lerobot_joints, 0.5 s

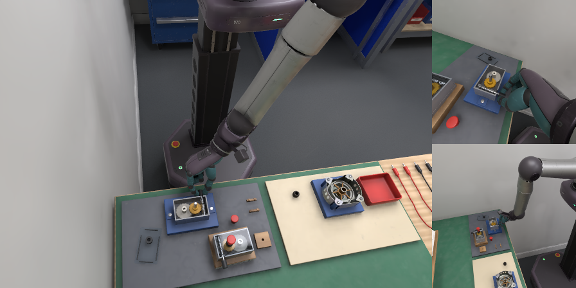R joints -6 77 -19 104 54 -27 54, 497 -195 61, 42 -3 -91, -7 -100 0, 1, tips 16 36 124, 16 58 125, 7 45 63, -10 43 56, -22 42 51. Torso joints 902. Camera 806 -297 803, -51 21 -83, 25 97 9
{"j1.pos": -6.5, "j2.pos": 76.9, "j3.pos": -19.4, "j4.pos": 103.7, "j5.pos": 53.8, "j6.pos": -27.1, "j7.pos": 53.7, "grip.pos": 1, "thumb_x.pos": 15.8, "thumb_y.pos": 35.8, "thumb_z.pos": 124.2, "index_x.pos": 16.1, "index_y.pos": 58.5, "index_z.pos": 125.0, "middle_x.pos": 6.7, "middle_y.pos": 45.0, "middle_z.pos": 63.0, "ring_x.pos": -9.8, "ring_y.pos": 43.0, "ring_z.pos": 56.2, "little_x.pos": -21.6, "little_y.pos": 41.5, "little_z.pos": 51.2, "t1.pos": 901.6}

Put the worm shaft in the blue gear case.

{"j1.pos": -6.6, "j2.pos": 76.1, "j3.pos": -19.6, "j4.pos": 104.3, "j5.pos": 53.8, "j6.pos": -26.8, "j7.pos": 53.4, "grip.pos": 8, "thumb_x.pos": 15.6, "thumb_y.pos": 31.2, "thumb_z.pos": 124.2, "index_x.pos": 15.2, "index_y.pos": 63.1, "index_z.pos": 125.0, "middle_x.pos": 6.7, "middle_y.pos": 44.4, "middle_z.pos": 63.5, "ring_x.pos": -10.1, "ring_y.pos": 42.4, "ring_z.pos": 55.7, "little_x.pos": -21.2, "little_y.pos": 41.5, "little_z.pos": 51.2, "t1.pos": 901.6}
